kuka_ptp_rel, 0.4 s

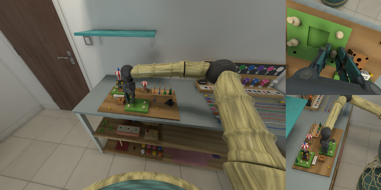R joints 104 18 78 98 102 82 -95, 699 103 59, -1 -1 -100, 13 99 -1, 26. Torso joints 513. Camera 137 1 553, 78 1 -62, 1 -100 0

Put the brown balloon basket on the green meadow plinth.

PTP_REL {A1 1.71, A2 -2.13, A3 1.45, A4 -2.73, A5 2.30, A6 1.91, A7 -0.52}
